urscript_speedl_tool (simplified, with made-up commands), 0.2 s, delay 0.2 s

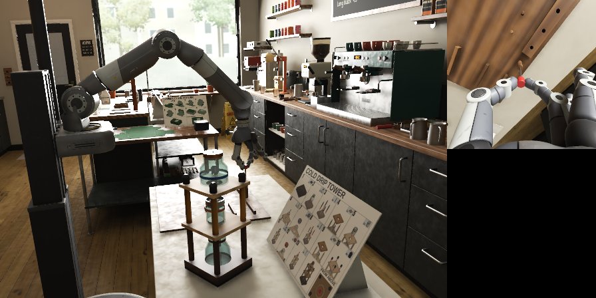R 78 480 1606, 4 100 3, 71 -5 70, 11, tips 0 -19 175, 30 107 170, 0 15 177, -30 108 170. Base. Camera 1427, -1 25 97, 100 4 0

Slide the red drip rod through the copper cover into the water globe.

speedl(in_tool([-0.044, -0.054, -0.212, 0.00, 0.00, 0.00]), a=5)
rq_move(255)
set_thumb([0.000, 0.000, 0.000])
set_index([0.000, -0.009, 0.004])
set_middle([0.000, 0.000, 0.000])
set_ring([0.000, 0.000, 0.000])
set_base([0.000, 0.000, 0.00])
